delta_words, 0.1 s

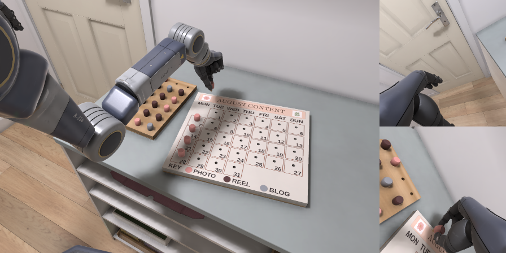R 49 509 704, 29 96 -5, 19 -1 98, 6, tips 15 31 124, 16 59 125, 7 44 63, -10 41 57, -22 41 52. L -541 347 735, 0 100 0, -23 0 -97, 96, tips 15 12 123, 21 -106 124, 4 -106 125, -13 -107 122, -28 -104 102. Base. Camera 1353, -2 70 71, 100 3 0

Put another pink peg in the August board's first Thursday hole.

R right 38 down 2 near 37 ccw 3 close 6t502516495i503483494m500501500r500500499l500501499 L right 0
